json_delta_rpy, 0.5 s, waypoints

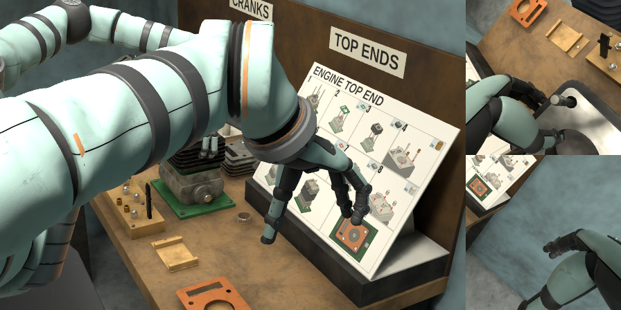R 341 -351 1161, 0 0 -100, 100 0 0, 81, tips 13 -10 103, 18 89 104, 3 90 105. L 517 305 935, -3 44 -90, 3 90 44, 33, tips 14 -20 104, 20 -66 105, 4 -66 105. Base. Camera 38 -749 1477, 42 79 -44, 89 -46 2

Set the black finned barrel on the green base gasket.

{"right": {"position": {"x": -1.9, "y": -2.0, "z": 0.1}, "rotation": {"roll": 0.2, "pitch": -0.1, "yaw": 0.0}}, "left": {"position": {"x": -0.5, "y": -1.6, "z": 0.0}, "rotation": {"roll": 2.0, "pitch": -1.0, "yaw": -0.3}, "grip": 0.22, "thumb": {"thumb_x": 3.2, "thumb_y": -33.8, "thumb_z": -14.6}, "index": {"index_x": -1.7, "index_y": 22.6, "index_z": -5.9}, "middle": {"middle_x": 0.3, "middle_y": 21.0, "middle_z": -7.1}}, "base": {"forward": -0.1, "left": -0.1, "turn_left": 0.0}}
